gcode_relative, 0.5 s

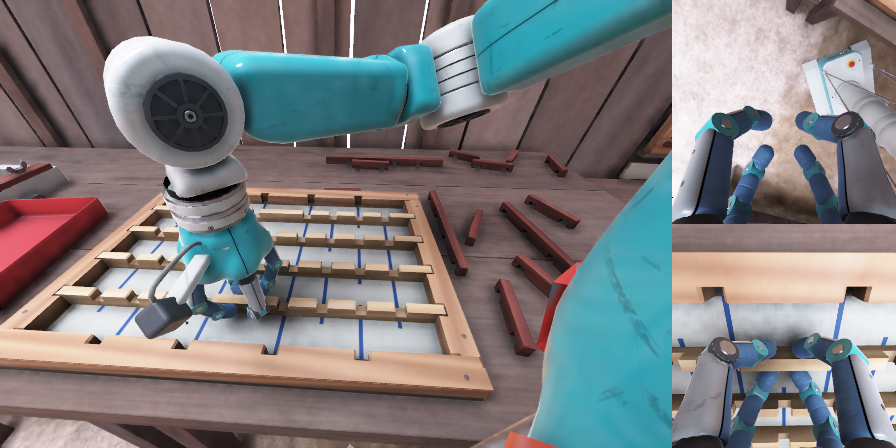R 341 -102 28, 2 0 -100, 100 -2 2, 22, tips 0 -18 122, 18 0 122, 0 17 123, -17 0 122. L 389 303 226, -1 0 -100, 41 -91 0, 31, tips 0 22 123, 22 0 123, 0 -22 123, -22 0 123. Base. Head -43 38. Camera 140 -59 277, 58 -54 -61, -68 -73 0

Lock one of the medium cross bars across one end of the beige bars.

T1 G91 G1 X-2.2 Y-6.4 Z27.2 A0.0 B0.0 C2.0 S24.1
T1 M100 (index) 0.4 0.0 1.0
T1 M100 (middle) 0.0 3.1 0.0
T1 M100 (ring) -2.1 0.0 0.0
T2 G91 G1 X0.0 Y0.0 Z0.0 A0.0 B0.0 C0.0 S31.3
